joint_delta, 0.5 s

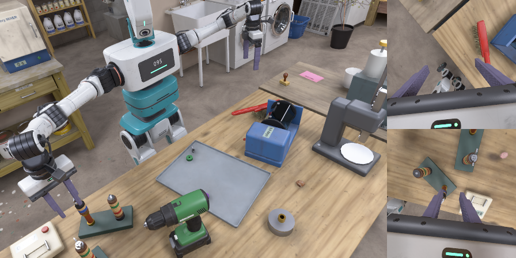R joints 98 66 -70 49 -106 113 -23, 448 -628 183, 0 1 -100, 6 -100 -1, 44. L joints 121 72 -94 102 106 -113 89, 387 399 230, 0 0 -100, 83 -56 0, 128. Torso joints 382. Base. Camera 1075 -649 832, -58 51 -64, 71 70 -9

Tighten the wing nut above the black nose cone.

R490571507570514508467499 B500500500
